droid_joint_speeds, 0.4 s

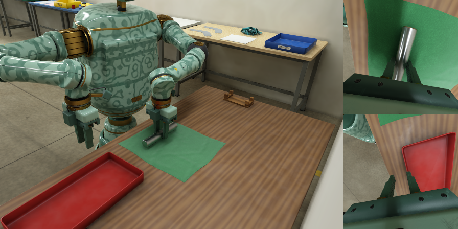R joints 114 79 -105 115 -122 107 -94, 414 -400 102, 1 0 -100, 100 9 1, 32. L joints 90 -10 -92 69 115 -104 28, 451 -121 21, 0 0 -100, 100 9 0, 30. Torso joints 301. Base. Camera 1047 -684 571, -60 62 -50, 71 70 2

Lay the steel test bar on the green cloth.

[0.00, 0.00, 0.00, 0.00, 0.00, 0.00, 0.00, 0.71, -0.02, -0.01, -0.01, -0.02, -0.02, 0.01, -0.02, 1.00, 0.000, 0.000, 0.000, 0.000]
